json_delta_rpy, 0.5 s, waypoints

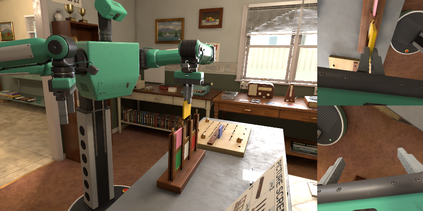R 436 -412 320, 0 0 -100, 82 -58 0, 110. L 593 23 320, 0 0 -100, -96 -28 0, 5. Base. Camera 1106 -704 527, -66 71 -25, 73 68 1

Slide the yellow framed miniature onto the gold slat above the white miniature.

{"right": {"position": {"x": 0.3, "y": 0.1, "z": -0.1}}, "left": {"position": {"x": 0.3, "y": -0.4, "z": -43.7}, "rotation": {"roll": -0.1, "pitch": 0.0, "yaw": 0.0}, "grip": 0.00}}
